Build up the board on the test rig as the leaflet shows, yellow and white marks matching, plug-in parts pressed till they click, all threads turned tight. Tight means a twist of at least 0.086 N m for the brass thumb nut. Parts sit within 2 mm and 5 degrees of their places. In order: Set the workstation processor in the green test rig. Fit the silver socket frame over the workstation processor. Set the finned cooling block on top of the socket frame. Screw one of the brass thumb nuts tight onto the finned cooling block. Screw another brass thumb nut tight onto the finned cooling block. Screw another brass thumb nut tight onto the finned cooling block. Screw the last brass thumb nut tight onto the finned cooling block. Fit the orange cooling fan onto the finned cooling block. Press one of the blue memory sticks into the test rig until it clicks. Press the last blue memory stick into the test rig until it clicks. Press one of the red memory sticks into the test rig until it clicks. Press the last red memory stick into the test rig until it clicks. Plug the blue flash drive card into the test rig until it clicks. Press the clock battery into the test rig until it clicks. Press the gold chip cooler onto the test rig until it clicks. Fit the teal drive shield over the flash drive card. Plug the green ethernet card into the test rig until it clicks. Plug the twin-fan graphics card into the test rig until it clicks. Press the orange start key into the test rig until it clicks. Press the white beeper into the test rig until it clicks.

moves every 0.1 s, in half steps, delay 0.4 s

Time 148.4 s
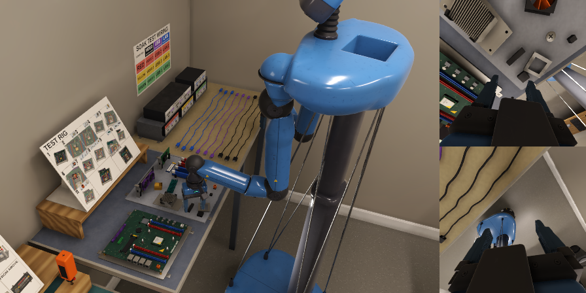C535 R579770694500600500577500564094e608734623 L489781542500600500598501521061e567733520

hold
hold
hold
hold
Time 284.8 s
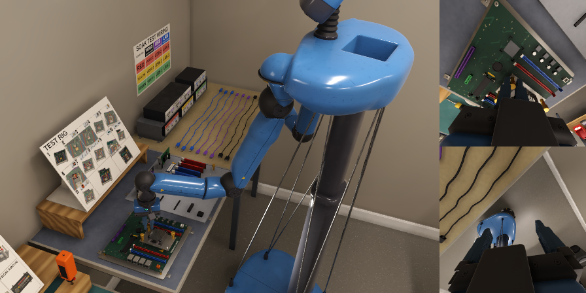C535 R579770694500600500577500564094e608734623 L444778508500600500600500497013e522729520

hold
hold
hold
L500500500500502500510
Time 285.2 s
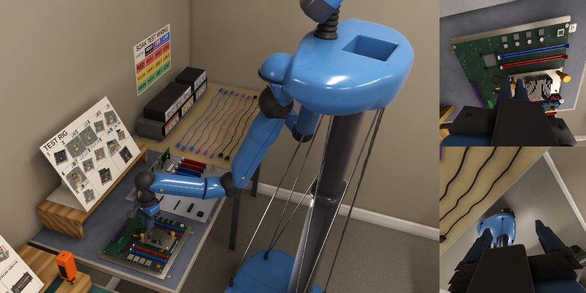C535 R579770694500600500577500564094e608734623 L444778508501600500572500431013e522729520

L500500500500502500506
hold
hold
hold
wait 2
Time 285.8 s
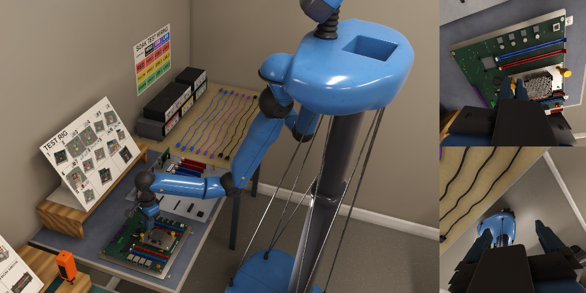C535 R579770694500600500577500564094e608734623 L444778508501600500571500429013e522729520

hold
L501476502
L505458507500498500500
L520464535500484500500
L539482567500468500503
L550494586500454500500
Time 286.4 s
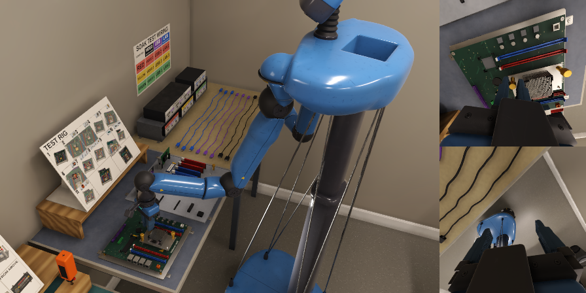C535 R579770694500600500577500564094e608734623 L444778508501600500570500429019e522729520

L554500595500446500500
L557504598502444499500
L558504600502444499500
L558504600502446499500
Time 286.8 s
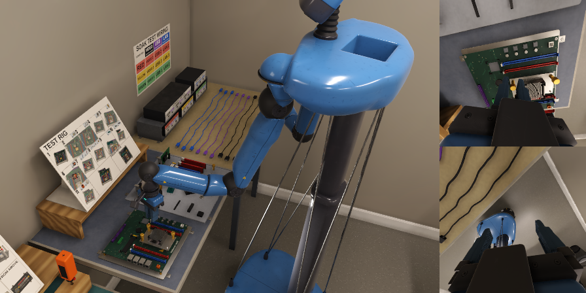C535 R579770694500600500577500564094e608734623 L448771516500600500579500438019e525731523

L556506601502446499503
L557506602501444497500
L557504602501446497500
L557504602502446499500
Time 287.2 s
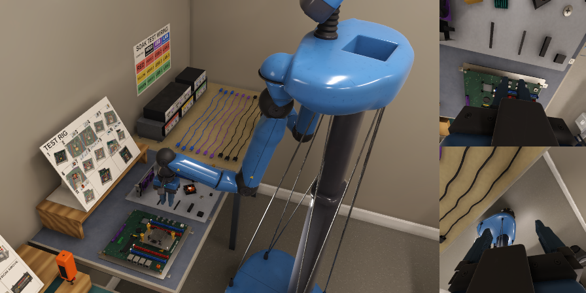C535 R579770694500600500577500564094e608734623 L460771538500600500597500476022e537733527

L559504602502446499500
L559504602502446499500
L556506601502446499500
L556508601502446499500
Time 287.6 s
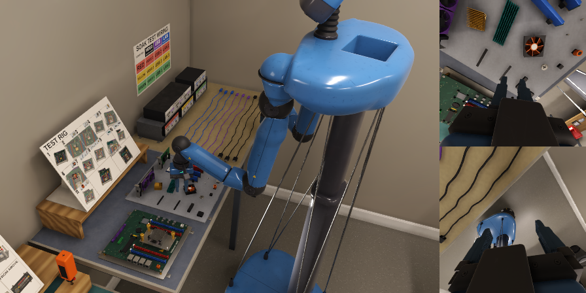C535 R579770694500600500577500564094e608734623 L475772563500600500597500523025e544734529

L555508599501448497500
L553508598501448497500
L551508594502450499500
L545506583502456499500
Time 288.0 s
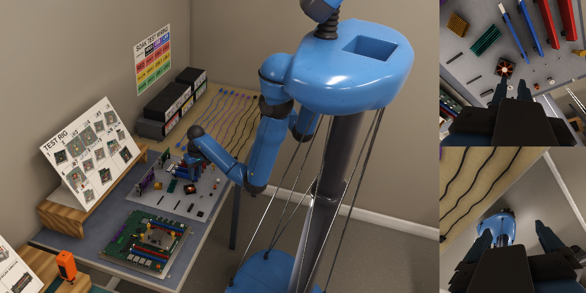C535 R579770694500600500577500564094e608734623 L486773583500600500583500556025e544734532

L538504569502464499500
L529504553500472500500
L521502539500480500500
L511500522502490499500
